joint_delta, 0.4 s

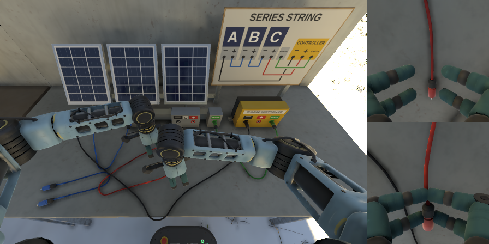R joints 56 13 -80 110 58 -102 69, 322 32 930, 1 0 -100, 93 37 1, 0, tips 19 -4 106, 19 5 106, -19 12 108, -19 -12 107. L joints 73 40 -90 105 74 -83 -89, 438 127 918, 0 0 -100, 91 41 0, 30, tips 19 23 109, 19 -23 109, -19 -23 109, -19 23 109. Torso joints 765. Base. Head 0 51. Camera 130 1 1460, 63 0 -78, 0 -100 0

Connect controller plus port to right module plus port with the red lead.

R499499503497504499502500t500515485i500479475m500476472r500524474 L501481503479502499502499t500500500i500500500m500500500r500500500 B500500500
